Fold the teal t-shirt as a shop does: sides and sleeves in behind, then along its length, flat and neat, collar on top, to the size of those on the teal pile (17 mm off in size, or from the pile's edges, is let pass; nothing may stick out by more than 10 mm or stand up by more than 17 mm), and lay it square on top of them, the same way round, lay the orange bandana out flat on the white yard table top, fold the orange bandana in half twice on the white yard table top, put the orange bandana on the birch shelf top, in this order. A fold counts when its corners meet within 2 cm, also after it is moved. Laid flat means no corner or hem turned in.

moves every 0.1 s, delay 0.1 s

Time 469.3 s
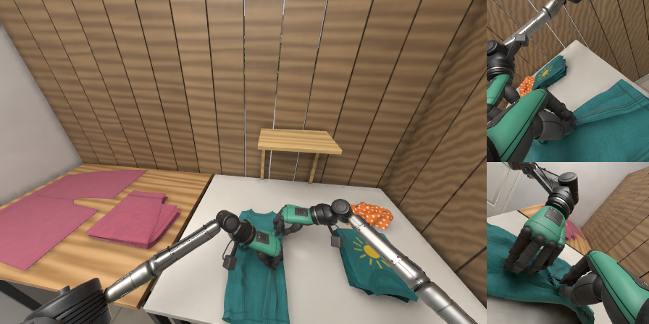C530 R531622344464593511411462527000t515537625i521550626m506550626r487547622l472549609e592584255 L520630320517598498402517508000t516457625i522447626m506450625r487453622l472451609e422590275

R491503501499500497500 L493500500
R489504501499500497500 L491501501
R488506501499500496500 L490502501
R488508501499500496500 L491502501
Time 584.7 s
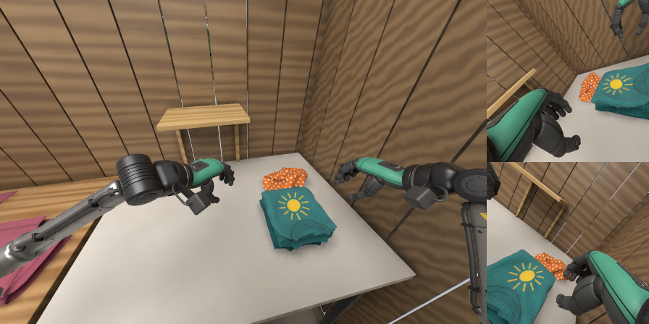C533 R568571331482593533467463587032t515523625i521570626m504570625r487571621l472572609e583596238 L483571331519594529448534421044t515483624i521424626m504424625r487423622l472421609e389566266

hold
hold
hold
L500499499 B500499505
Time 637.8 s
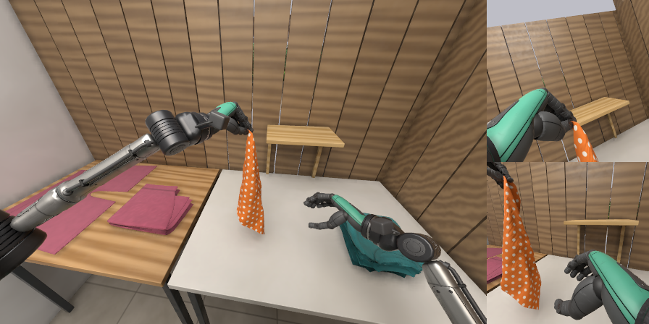C530 R549589335433567532506462592050t515514625i521579625m504580626r487579622l472582609e588599220 L501532358559565547482568429000t513453623i522450626m504455624r487453622l472451609e397554286

hold
hold
hold
hold
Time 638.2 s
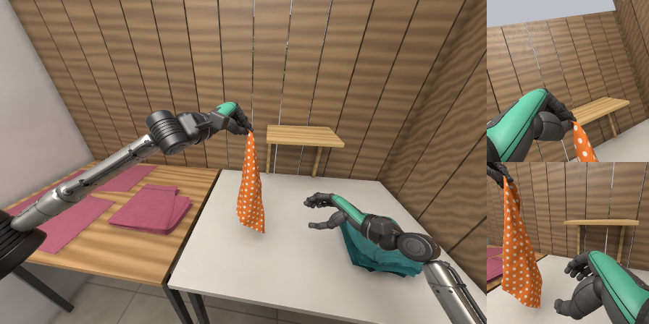C530 R549589335433567532506462592050t515514625i521579625m504580626r487579622l472582609e588599220 L501532358559565547482568429000t513453623i522450626m504455624r487453622l472451609e397554286

R500500500
hold
hold
hold
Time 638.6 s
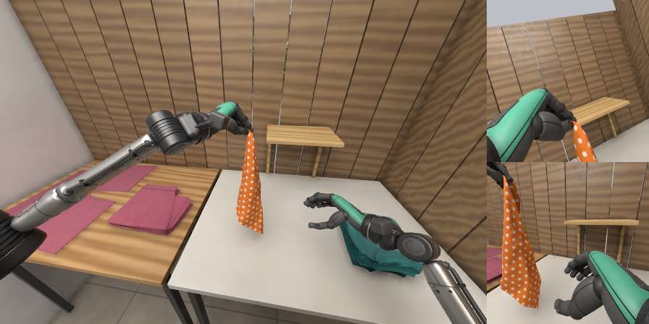C530 R549589335433567532506462592050t515514625i521579625m504580626r487579622l472582609e588599220 L501532358559565547482568429000t513453623i522450626m504455624r487453622l472451609e397554286

hold
hold
hold
hold
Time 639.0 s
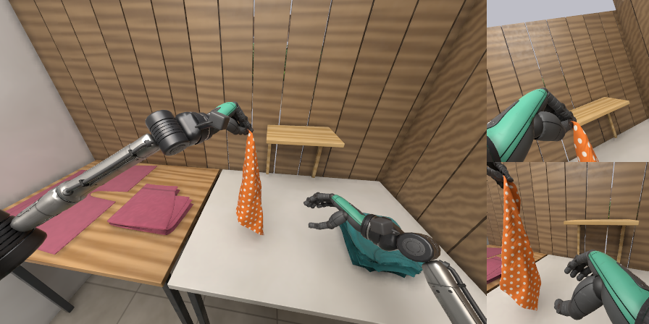C530 R549589335433567532506462592050t515514625i521579625m504580626r487579622l472582609e588599220 L501532358559565547482568429000t513453623i522450626m504455624r487453622l472451609e397554286

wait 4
L500499499500502500500
L500499498500504500500
L499499498501506500500
L499499497501508501500
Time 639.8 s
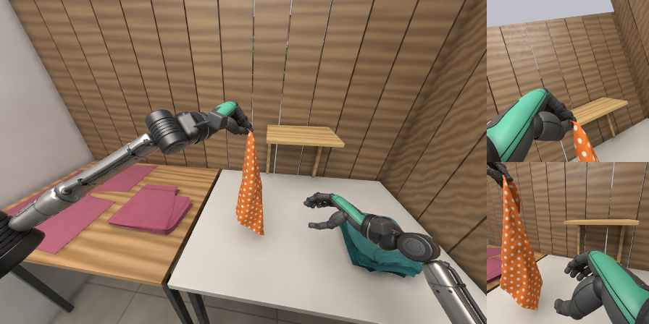C530 R549589335433567532506462592050t515514625i521579625m504580626r487579622l472582609e588599220 L501531357561565546481568429000t513453623i522450625m504455624r487453622l472451609e397554286

L499498496501511501500
L500497495501513501500
L501497495502514500500
L501498495502515500500
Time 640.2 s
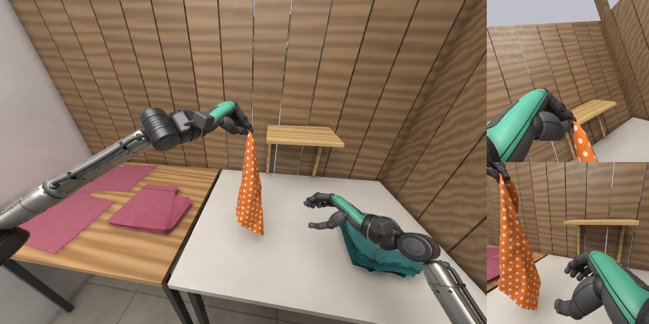C530 R549589335433567532506462592050t515514625i521579625m504580626r487579622l472582609e588599220 L501531355566565538470569434000t513453623i522451625m504455624r487453622l472451609e394551284

L500497494502516501500
L500497494502517501500
L501497495502517500500
L503498495502517500500
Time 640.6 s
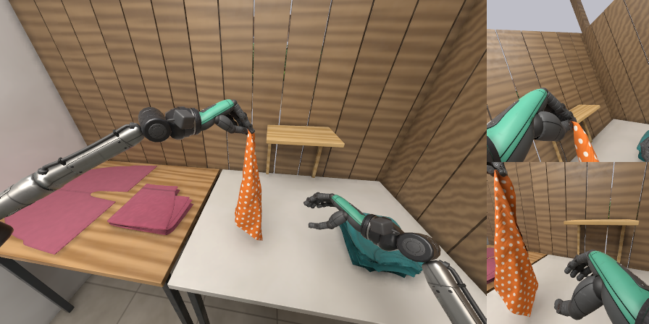C530 R549589335433567532506462592050t515514625i521579625m504580626r487579622l472582609e588599220 L502530353572565525456570444000t513453623i522451625m504455624r487453622l472451609e391546283

L503498494502517501500
L503497493503518501500e514512510
L503497493503518500500
L503498494502518500500
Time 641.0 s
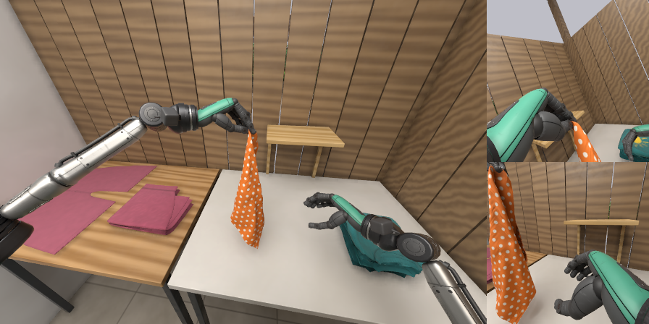C530 R549589335433567532506462592050t515514625i521579625m504580626r487579622l472582609e588599220 L503529350575565510444571458000t513453622i522451625m504454624r487453622l472451609e396550286

L503499494502517501500
L504498494502517501500
L504498494503517501500
L504498495502517501500
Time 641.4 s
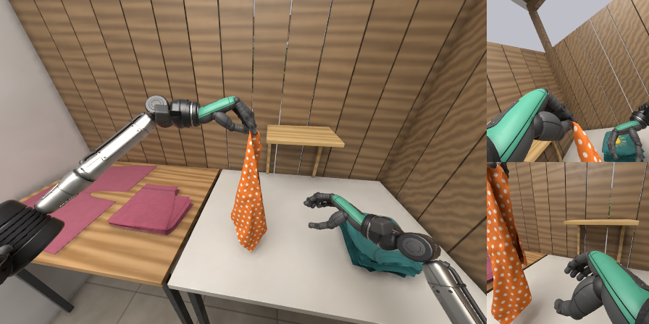C530 R549589335433567532506462592050t515514625i521579625m504580626r487579622l472582609e588599220 L504528347575566494435572475000t513453622i522451625m504454624r487453622l472451609e403554291

L505498495502517501500
L505499495502516501500
L505499495502515501500
L504499496502513501500
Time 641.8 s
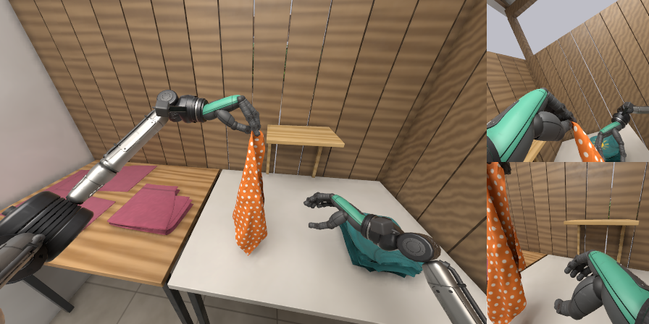C530 R549589335433567532506462592050t515514625i521579625m504580626r487579622l472582609e588599220 L506528344571567479431572493000t513453622i522452625m504454624r487453622l472451609e413554297

L504499496502512500500
L503500497501510500500e512493506
L502500497501507501500
L501499498501505501500
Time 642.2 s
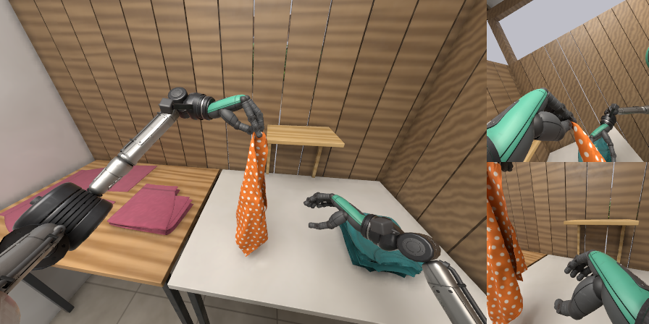C530 R549589335433567532506462592050t515514625i521579625m504580626r487579622l472582609e588599220 L507528342566568468430572507000t513452622i522452625m504454624r487453622l472451609e419552300

L501499499
hold
hold
hold
